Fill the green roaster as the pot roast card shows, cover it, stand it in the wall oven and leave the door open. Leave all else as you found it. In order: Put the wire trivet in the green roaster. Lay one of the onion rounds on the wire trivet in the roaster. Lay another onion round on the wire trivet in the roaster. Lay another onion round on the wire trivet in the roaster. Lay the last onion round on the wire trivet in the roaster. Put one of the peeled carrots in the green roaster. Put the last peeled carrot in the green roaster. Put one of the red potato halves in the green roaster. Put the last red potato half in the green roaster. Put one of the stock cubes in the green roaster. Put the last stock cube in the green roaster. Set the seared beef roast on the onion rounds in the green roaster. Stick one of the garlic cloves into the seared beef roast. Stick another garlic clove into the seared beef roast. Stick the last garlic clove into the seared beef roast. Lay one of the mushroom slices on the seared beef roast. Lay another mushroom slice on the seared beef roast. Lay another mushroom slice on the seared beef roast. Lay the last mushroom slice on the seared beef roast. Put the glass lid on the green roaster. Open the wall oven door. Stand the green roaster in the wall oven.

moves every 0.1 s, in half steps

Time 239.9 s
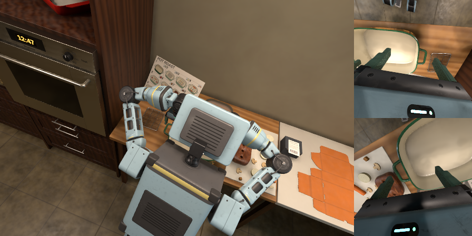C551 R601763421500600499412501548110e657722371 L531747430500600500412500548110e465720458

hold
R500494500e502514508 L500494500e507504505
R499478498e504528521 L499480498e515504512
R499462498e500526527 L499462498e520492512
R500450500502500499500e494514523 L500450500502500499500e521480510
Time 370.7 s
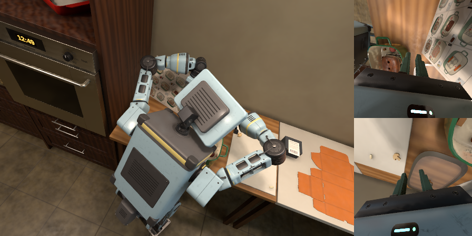C551 R630772462522593530404526488032e643703374 L547746503475595481551530581015e486706510

R628518522530540503500
R626518521532540504500e524538474
R625520523533538507500e521540480
R625524523535538508500e519542483
R623526522535536508500e516544493
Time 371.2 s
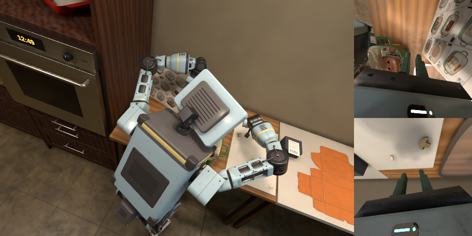C551 R668778469532582547408517534032e650714368 L547746503475595481551530581015e486706510

R620526520533534507500
R606524519531532506500
R579514515523524504500
R550508510514514503500
R521502507508506502500
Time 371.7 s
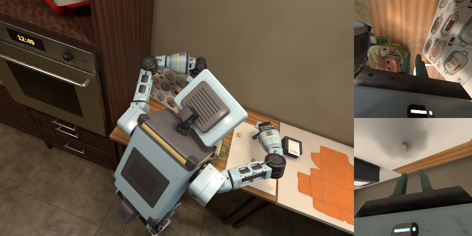C551 R693783472541573555419501558032e652724370 L547746503475595481551530581015e486706510

R505502503
hold
R499500502
R499500502501500498497
R498508499501502498496
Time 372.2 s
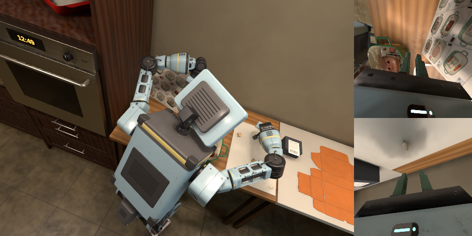C551 R693783473541572556419500559029e652725370 L547746503475595481551530581015e486706510

R497520494500504500497
R494538487500506500500e501504498
R491554483500508500497
R493564484500506500500
R495566488500504500500
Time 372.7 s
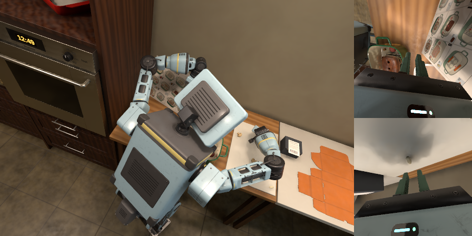C551 R692795470544572554422500563023e653728369 L547746503475595481551530581015e486706510

R497548494
R498528499500502500500
R500512500
R500504500
hold
R500500500500500500497
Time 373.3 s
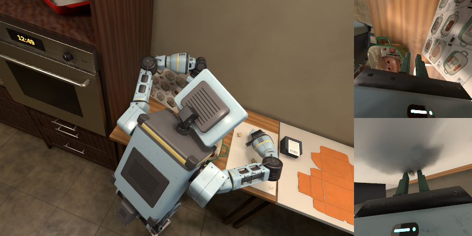C551 R691802469545572553423500564023e653733370 L547746503475595481551530581015e486706510

hold
hold
R500500500500500500497
hold
R500500500500500500497
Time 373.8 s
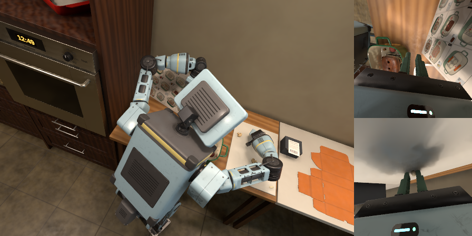C551 R691802469545572553423500564017e653733370 L547746503475595481551530581015e486706510

hold
R500500500500500500497
hold
R500500500500500500497
hold
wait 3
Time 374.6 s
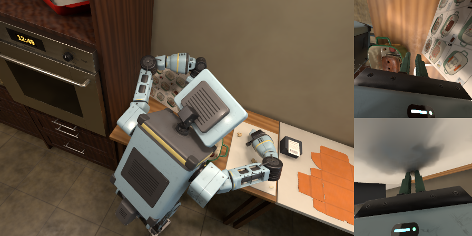C551 R691802469545572553423500564011e653733370 L547746503475595481551530581015e486706510

R498484499
R494464499497500501500e498474495
R481434494492498502500e496448491
R457418487483496506500
R426426476472496514500
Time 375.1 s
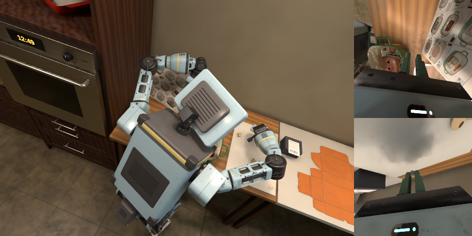C551 R685787467542577548422503563011e652724368 L547746503475595481551530581015e486706510

R399444468461496517500
R383458463454494520500e478444522
R375464461451494521500e473446531
R372468458450494523500e473456535
R372470458451492525500e473466540
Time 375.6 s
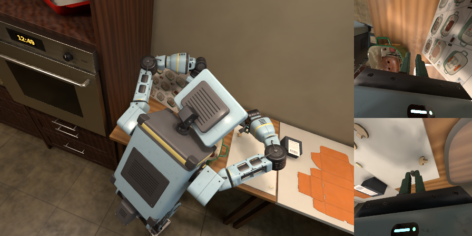C551 R654777457524596513418513555011e647710373 L547746503475595481551530581015e486706510

R372476458451492525500e471474548
R371478457451492525500e469480551
R370480458452494528500e469490554
R370482458453494531500e469496554
R368486457453492531500e469506558
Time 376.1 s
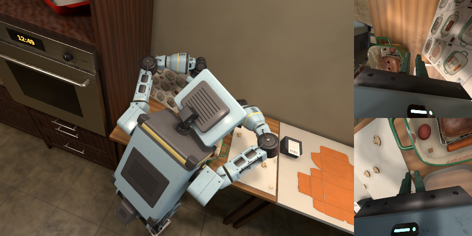C551 R623771447503597477412513545011e639705386 L547746503475595481551530581015e486706510

R368488457454492532500e469512558
R368490457454494532500e470520557
R370494458456494533500e471526555
R379506462459494532500
R399518468464496528500
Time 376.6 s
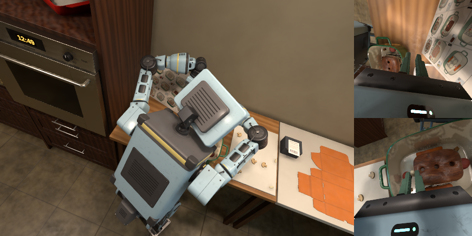C551 R587770435479576438406503534011e632710400 L547746503475595481551530581015e486705510

R436530480476498518500
R472532493
R492522498
hold
hold
hold
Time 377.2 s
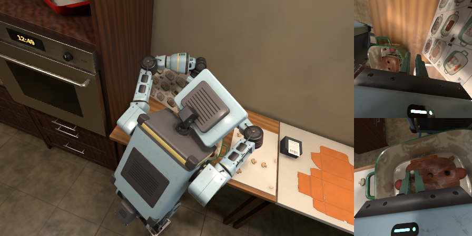C551 R581775433476570433406500534011e630717405 L547746503475595481551530581015e486706510

R500512500
R501522498
R501526498e499512506
R500524500e497506505
R500522500
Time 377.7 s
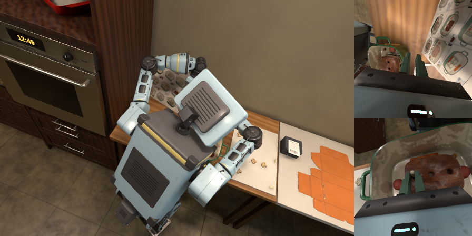C551 R581780433476570433406500534011e630719405 L547746503475595481551530581015e486706510

R500518500
R500516500
R500514500
hold
hold
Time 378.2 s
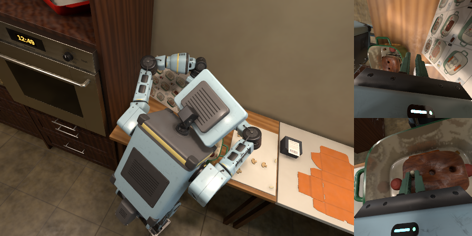C551 R581784433476570433406500534011e630721406 L547746503475595481551530581015e486706510

hold
R500500500500500500513
hold
hold
hold
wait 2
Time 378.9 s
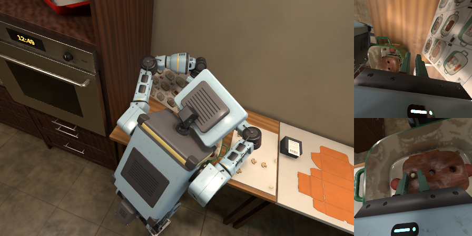C551 R581784433476570433406500534024e630721406 L547746503475595481551530581015e486706510

R500484500
R503464499
R515440490505500498500
R532430477512500495508e524442449
R561454457523500492500e545442417
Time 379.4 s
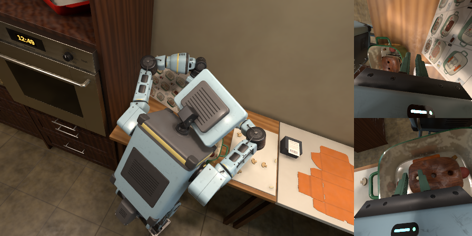C551 R584773430477573436406500534033e633714400 L547746503475595481551530581015e486706510

R586492441534500489500e562458386
R600514433537500487500
R604516435538500485500
R606516438538500485500
R608516444540500486500e537514346
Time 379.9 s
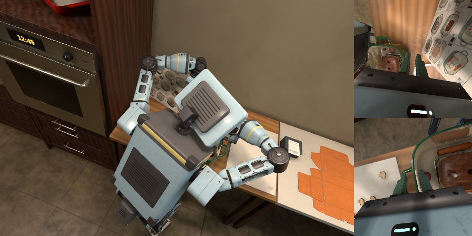C551 R610774414487592464406499534032e649709365 L547746503475595481551530581015e486706510

R612516453541498484500e524524348
R617516463541498484500e512540357
R622516475538500485500e502548370
R625514486538500485500e493550386
R626512500538500485500e489548409
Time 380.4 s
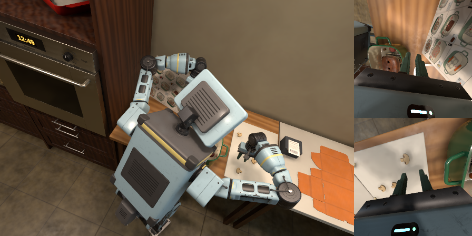C551 R641779405500600502406499533032e652719328 L547746503475595481551530581015e486706510

R628512510538500485500e488542431
R627512524538500485500e490532453
R625508534536500486500
R624508540535500487500
R623508547535500487500
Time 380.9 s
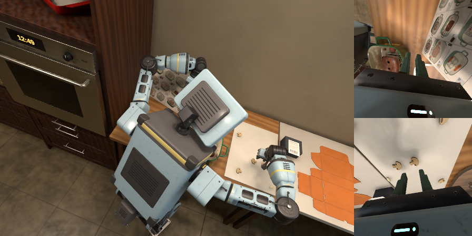C551 R675781411511593535405499533032e650728318 L547746503475595481551530581015e486706510

R622508548535502487500
R621506550535502487500e511510529
R615504549533500486500e513506537
R604504543529500489500
R578504533523500492500
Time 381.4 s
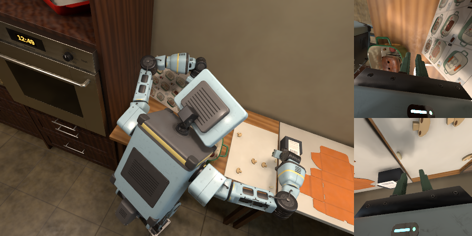C551 R703783422520579558405500533032e653731325 L547746503475595481551530581015e486706510

R549502523515500494500
R524500514509502496500
hold
hold
R499500502
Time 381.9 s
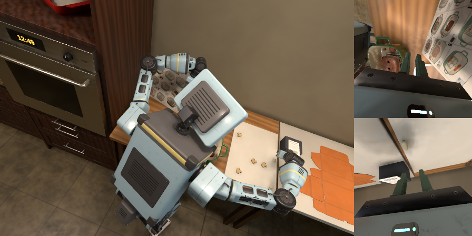C551 R712783426524572565406500534032e654733329 L547746503475595481551530581015e486706510

hold
hold
R499500502
hold
R499500502
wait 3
R499510497499500502497
R499522490
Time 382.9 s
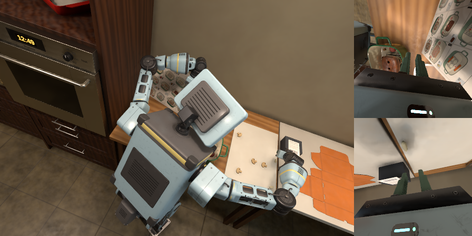C551 R712785426523573565406500534029e654733329 L547746503475595481551530581015e486706510

R498540483500502500497
R499554477
R500564479500502500497
R499564486
R499550493
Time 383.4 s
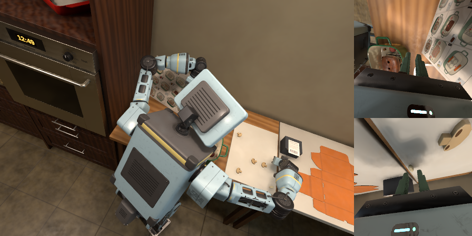C551 R712800421524573565406500535023e653739326 L547746503475595481551530581015e486706510

R499530497e499502502
R500512500
hold
hold
R500500500500500500497
hold
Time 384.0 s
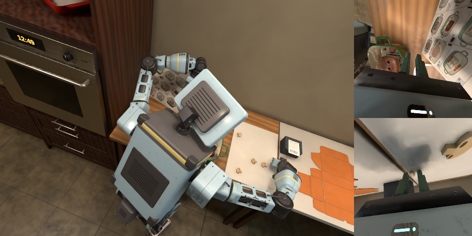C551 R712802421524572565406500535023e654739327 L547746503475595481551530581015e486705510

hold
R500500500500500500497
hold
R500500500500500500497
hold
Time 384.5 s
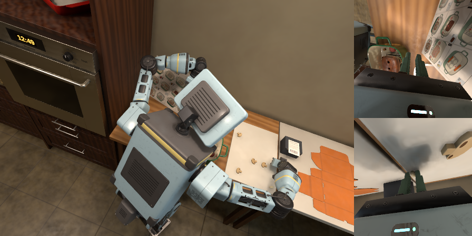C551 R712802421524572565406500535014e654739327 L547746503475595481551530581015e486705510

R500500500500500500497
hold
hold
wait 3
R498484499
R495462502499500502500
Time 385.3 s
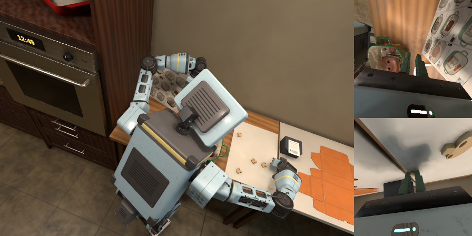C551 R711801421524572565406500535013e653739327 L547746503475595481551530581015e486706510

R477434503494500503500
R452420507486500504500
R420430512477500508500
R392452517471500511500e498456508 Le500500500
R379466519465500513500e501452523
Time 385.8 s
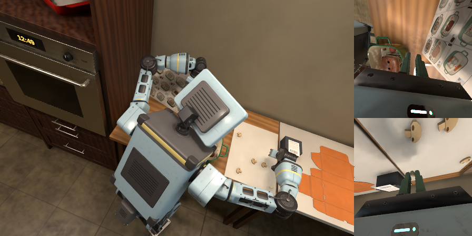C551 R695784423520582553406500535013e652730325 L547746503475595481551530581015e486705510

R375472519465500513500
R373476518464500514500
R371478517464500514500
R372480519464500514500e500450573
R370480518463500513500e496448585
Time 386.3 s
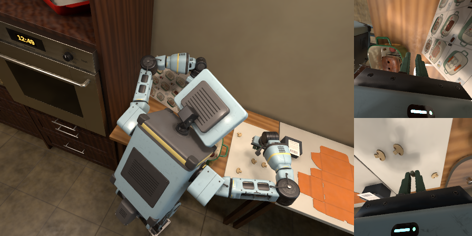C551 R662777428509596525406500535013e653718338 L547746503475595481551530581015e486706510

R370482518463500513500e491452594
R368482517464500514500e485456595
R368484517464498514500e480462601
R368486517464498514500e472468606
R368488517463500516500e466476609
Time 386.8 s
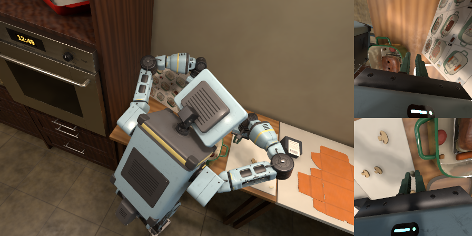C551 R628773432498600492406501535013e648707363 L547746503475595481551530581015e486706510

R370488518464500514500e459484608
R368490517464500514500e452490609
R368492517464500514500e446498607
R373492518464500514500e442508603
R373494518464500514500e436518601
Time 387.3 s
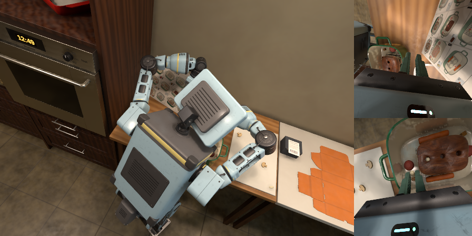C551 R593770437486590460406501534013e635705392 L547746503475595481551530581015e486706510

R372494519466500515500e429524598
R373496518467500514500
R381508515468500512500
R397520515471500511500
R437530510482500508500
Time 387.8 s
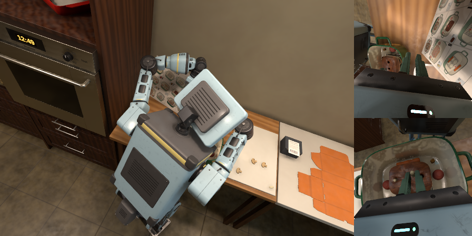C551 R561771442477572434406501534013e616715415 L547746503475595481551530581015e486706510

R475534504e482526520
R496524500e496504502
hold
hold
R502498501
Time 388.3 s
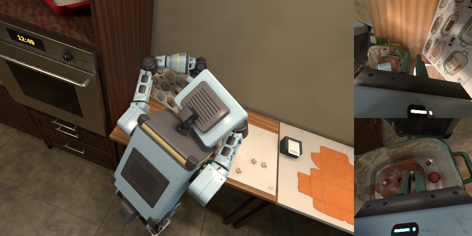C551 R557775442476570432406501534013e613718418 L547746503475595481551530581015e486706510

hold
hold
hold
R503500499
hold
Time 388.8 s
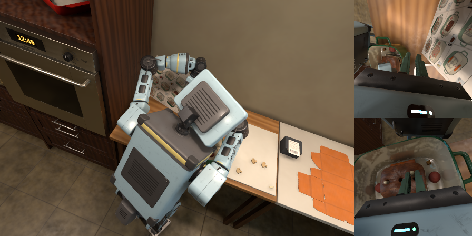C551 R558775442476570433406500534013e613718418 L547746503475595481551530581015e486706510

hold
hold
R499510502
R498522503
R500526504
R501526503
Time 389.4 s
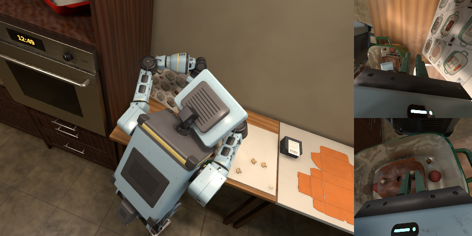C551 R558779443476570432406500534013e613720419 L547746503475595481551530581015e486706510

R499522502
R499518502
R500514500
R500512500
hold
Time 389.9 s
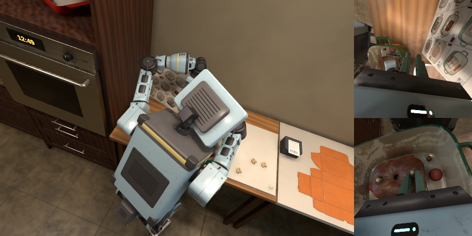C551 R558783443476570432406501534013e613723419 L547746503475595481551530581015e486706510

R500502500
hold
hold
R500500500500500500512
hold
hold
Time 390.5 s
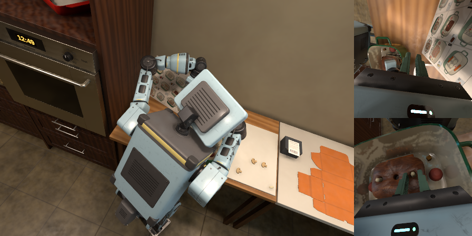C551 R558784443476570433406501534025e613723419 L547746503475595481551530581015e486706510

hold
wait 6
R500484500
R503464499
R516438495504496505500e514464483
R538424489507488511508e529454468
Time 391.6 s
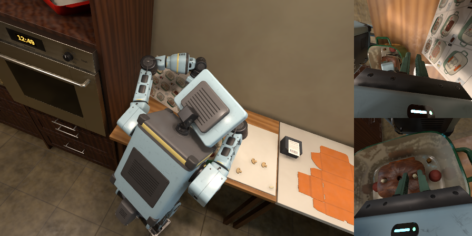C551 R559777443476570433406499533025e614719418 L547746503475595481551530581015e486706510

R574446480517478519500e559466448
R604480471524470527500e585492431
R620498467528464532500e593510422
R621502465528462532500e587516416
R619504464529462530500
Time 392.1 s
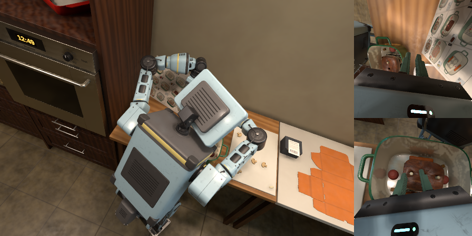C551 R585770435475578443404471503033e635717399 L547747503475595481551530581015e486706510

R617506463529462530500
R617508460528462527500
R614510457528462527500e551514407
R613510454529462526500e538502404
R611512450530460524500e533506401
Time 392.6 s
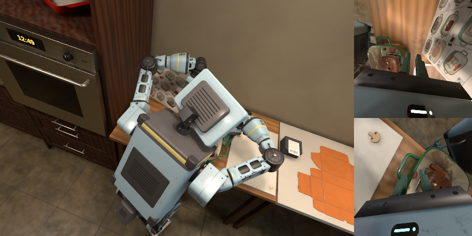C551 R616772424471585456421453461033e651722373 L547746503475595481551530581015e486705510

R611516446528460523500e525512406
R609514445529460521500e518508411
R607518441529460521500e514516414
R603520439530458519500e509520415
R601524435531460518500
